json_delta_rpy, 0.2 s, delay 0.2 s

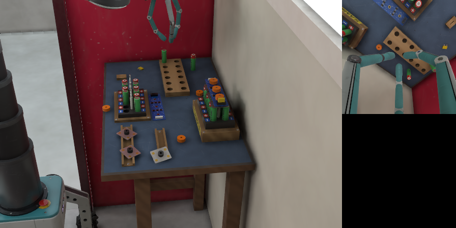R 574 66 197, 10 0 -99, -17 99 -2, 21, tips 0 -17 199, 15 9 199, -15 9 200. Camera 410 -1320 804, 10 83 -55, 99 -12 -1

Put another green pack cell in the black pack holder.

{"arm": {"position": {"x": 28.2, "y": 36.4, "z": -4.6}, "rotation": {"roll": 0.6, "pitch": -1.6, "yaw": -2.8}}}
